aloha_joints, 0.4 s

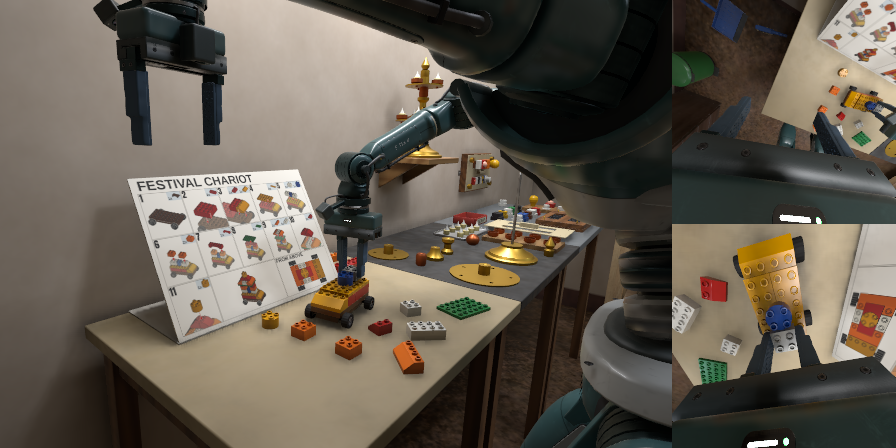R joints 92 17 -117 89 -86 64 -31, 458 -55 81, -1 0 -100, 98 19 -1, 30. L joints 105 65 -85 104 -79 107 52, 423 332 344, 1 0 -100, 19 -98 0, 88. Torso joints 424. Base. Camera -24 586 346, 62 -76 -21, -77 -64 3
[1.838, 1.140, -1.475, 1.813, -1.382, 1.865, 0.899, 0.80, 1.609, 0.293, -2.046, 1.546, -1.508, 1.114, -0.538, 0.28, 0.424, 0.000, 0.000, 0.000]

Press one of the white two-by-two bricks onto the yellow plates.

[1.838, 1.139, -1.475, 1.811, -1.382, 1.865, 0.899, 0.80, 1.598, 0.292, -2.051, 1.540, -1.515, 1.106, -0.540, 0.00, 0.424, 0.000, 0.000, 0.000]
